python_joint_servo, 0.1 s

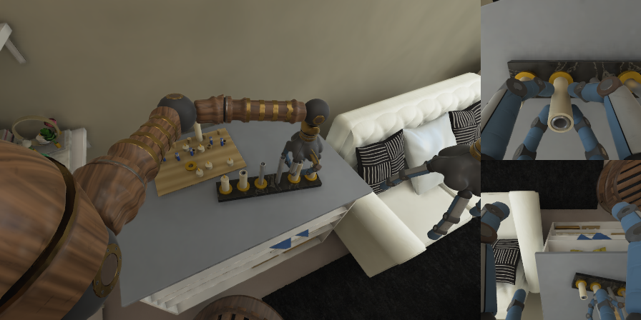R joints 68 98 -93 120 95 -83 -38, 584 -340 278, 2 -1 -100, 0 100 -1, 195, tips 0 -110 179, 109 0 179, 0 109 179, -109 0 179. L joints 24 75 -93 89 74 -86 53, 698 15 101, 0 0 -100, -97 23 0, 36, tips 0 28 178, 28 0 178, 0 -27 178, -27 0 179. Torso joints 386. Base. Head 22 50. Camera 109 26 806, 59 24 -77, 37 -93 0
right.servo_j([1.180, 1.710, -1.615, 2.095, 1.650, -1.456, -0.659])
right.gripper.move(0.195)
right.move_thumb(0.000, -0.110, 0.179)
right.move_index(0.109, 0.000, 0.179)
right.move_middle(0.000, 0.109, 0.179)
right.move_ring(-0.109, 0.000, 0.179)
left.servo_j([0.418, 1.301, -1.628, 1.559, 1.298, -1.508, 0.926])
left.gripper.move(0.036)
left.move_thumb(0.000, 0.028, 0.178)
left.move_index(0.028, 0.000, 0.178)
left.move_middle(0.000, -0.027, 0.178)
left.move_ring(-0.027, 0.000, 0.179)
torso.move(0.386)
base.move(0.000, 0.000, 0.000)
head.move(0.384, 0.874)

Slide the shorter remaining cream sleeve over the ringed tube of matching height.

left.servo_j([0.421, 1.306, -1.622, 1.567, 1.303, -1.516, 0.930])
left.gripper.move(0.039)
left.move_thumb(0.000, 0.030, 0.178)
left.move_index(0.031, 0.000, 0.178)
left.move_middle(0.000, -0.031, 0.178)
left.move_ring(-0.031, 0.000, 0.179)
